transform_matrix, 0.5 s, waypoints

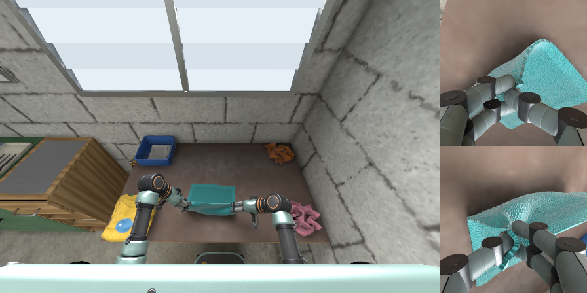R 353 -69 88, 16 64 -76, -6 77 64, 0, tips 0 -7 146, 12 6 148, -12 2 147. L 370 160 108, 0 -40 -92, 82 53 -23, 0, tips 0 -1 140, 12 -7 146, -12 0 143. Base. Head 0 50. Camera 129 1 826, 64 0 -77, 0 -100 0
right matrix: -0.986 -0.057 0.159 0.353 0.058 0.770 0.636 -0.069 -0.159 0.636 -0.755 0.088; gripper: 0.000; thumb: 0.000 -0.007 0.146; index: 0.012 0.006 0.148; middle: -0.012 0.002 0.147
left matrix: -0.578 0.816 -0.003 0.370 0.749 0.529 -0.399 0.160 -0.324 -0.233 -0.917 0.108; gripper: 0.000; thumb: 0.000 -0.001 0.140; index: 0.012 -0.007 0.146; middle: -0.012 0.000 0.143
base: 0.000 0.000 0.000
head: 0.001 0.874

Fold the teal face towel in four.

right matrix: -0.986 -0.058 0.159 0.351 0.057 0.770 0.636 -0.070 -0.159 0.636 -0.755 0.087; thumb: 0.000 0.025 0.124; index: 0.012 -0.023 0.131; middle: -0.012 -0.023 0.132
left matrix: -0.576 0.818 0.002 0.367 0.748 0.527 -0.403 0.161 -0.331 -0.231 -0.915 0.107; thumb: 0.000 -0.018 0.129; index: 0.012 0.015 0.134; middle: -0.012 0.015 0.134
head: 0.001 0.872
